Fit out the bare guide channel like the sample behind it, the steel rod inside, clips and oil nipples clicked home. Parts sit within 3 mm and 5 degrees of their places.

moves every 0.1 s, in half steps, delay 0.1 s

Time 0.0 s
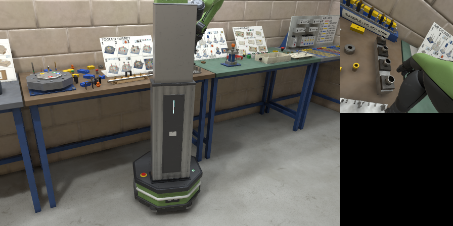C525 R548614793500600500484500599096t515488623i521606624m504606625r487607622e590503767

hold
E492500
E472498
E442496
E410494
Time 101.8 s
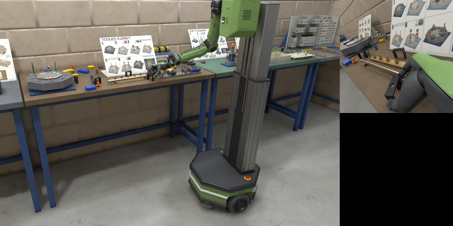C525 R467647733453562438419497558026t514519624i515575625m506545563r489543556e576596770

hold
hold
hold
Rt500519496i503480496
Rt500506499i501494499
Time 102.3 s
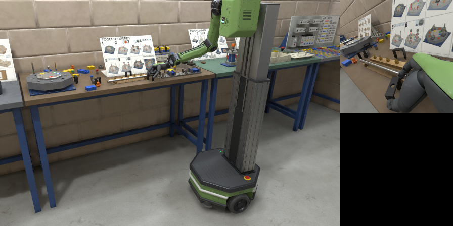C525 R467647733453562438419497558026t514519624i515575625m506545563r489543556e576596769

Rt500499500i500501500
Rt500498500i499502500
Rt500497500i499503500
Rt500495500i500504500m500500501
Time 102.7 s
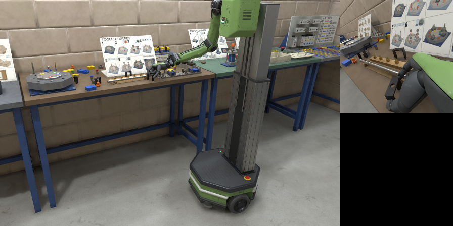C525 R467647733453563438419497558030t514517624i515578625m506545563r489543556e576596769

Rt500491500i500508500m500499505r500498504
Rt501493500i500505500m500498507r500499505
Rt501496500i500503500m500498507r500499505
Rt501499500m500500506r501499505
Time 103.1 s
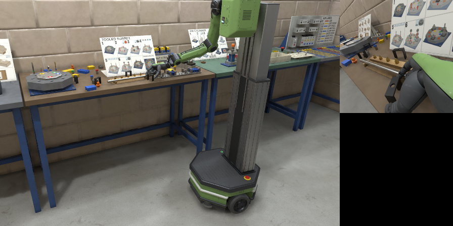C525 R467647733453562438419497558041t514509624i515585625m506544567r489542559e576597769

R500496500m500501504r501499504
R500478500t500501500r500499504
R500460500m500500501r500499502
R502446499m500500501
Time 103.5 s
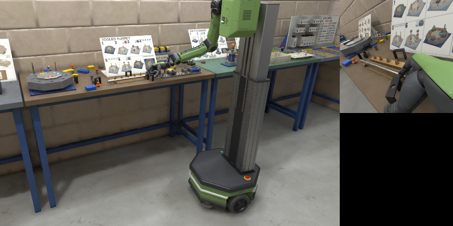C525 R467645733453562438419497558042t515508624i515585625m506544573r490541565e576596771

R502442499
R500448500
R499460498
R501478497
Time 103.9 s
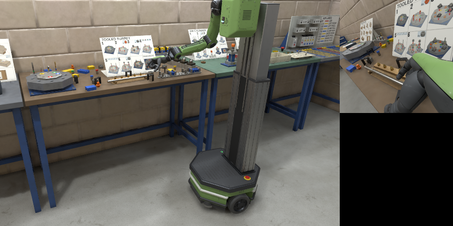C525 R467634733453563438419497558041t515508624i515585625m506544574r490540566e575590778

hold
hold
hold
B500500506
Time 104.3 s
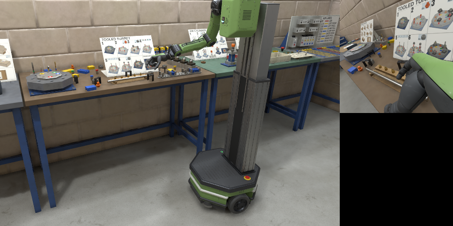C525 R467631733453563438419497558041t515508624i515585625m506544574r490540566e575588780

B500500520
B500500538
R499500496 B500500553
B500500561
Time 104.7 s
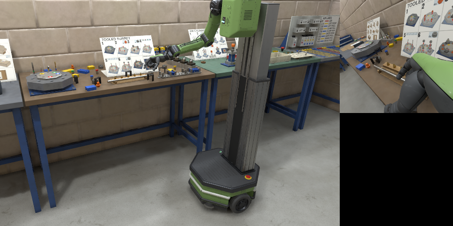C525 R464631722458562434415497552041t515508624i515585625m506544574r490540566e570588778

B500500561
B500500554
B500500541
B500500523
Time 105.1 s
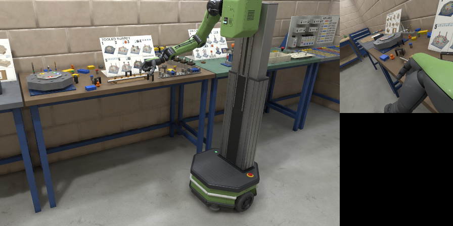C525 R460631696470563428407497536041t515508624i515585625m506544574r490540566e554588769

R500500502 B502500508
R500500504 B507500502
B516500503
B526500507
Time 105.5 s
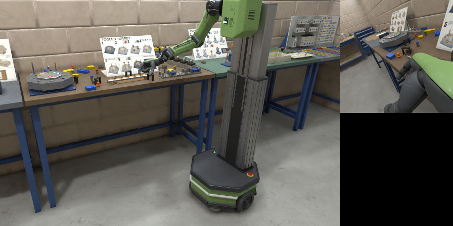C525 R458631691472562427406497533041t515508624i515585625m506544574r490540566e549588766

B536500510
B543500513
B550501516
B555501519
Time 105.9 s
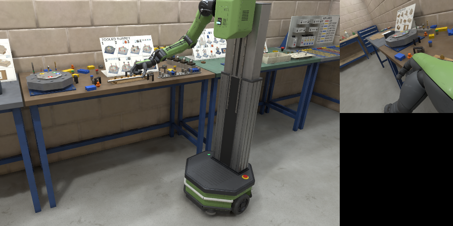C525 R444631676475563426405497530041t515508624i515585625m506544574r490540566e535588756

B561501520
B565501521
R498500496 B568501523
B569501523
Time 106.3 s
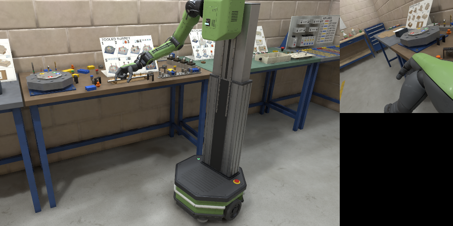C525 R424631650480563425403497524041t515508624i515585625m506544574r490540566e510588736

B570501524
B570502525
B568502524
B565501521
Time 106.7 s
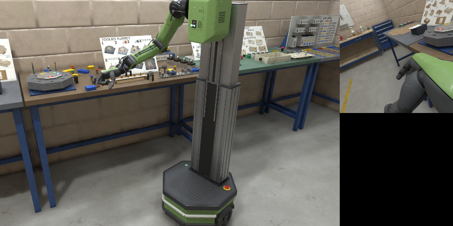C525 R400631614486563423401497516041t515508624i515585625m506544574r490540566e476588704

B560501519
B555501519
B548501517
R502498502 B541501514
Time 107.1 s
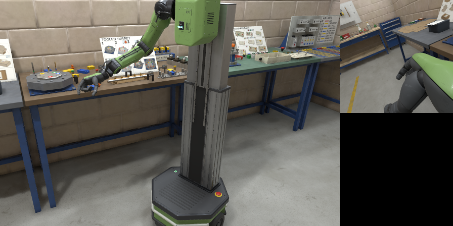C525 R387631591490563423401497511041t515508624i515585625m506544574r490540566e460588687

B534501511
B526500507
B517500504
hold
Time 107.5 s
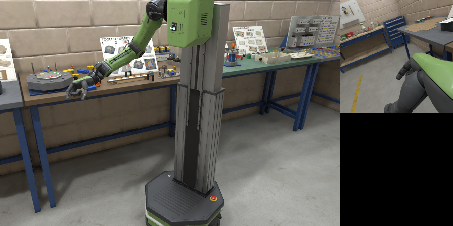C525 R378631576492563423400497508041t515508624i515585625m506544574r490540566e448588673

hold
hold
hold
hold
